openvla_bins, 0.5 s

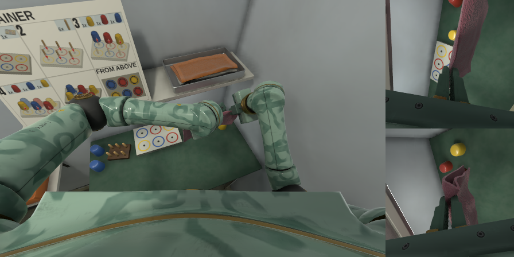R 168 -73 583, -17 4 98, 30 96 1, 7. L -6 -20 548, -16 3 99, 28 96 2, 4. Base. Head 0 58. Camera 802, 0 -53 -85

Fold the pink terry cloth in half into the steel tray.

112 78 78 164 118 134 13 113 78 79 164 117 135 0 128 128 128 128 128
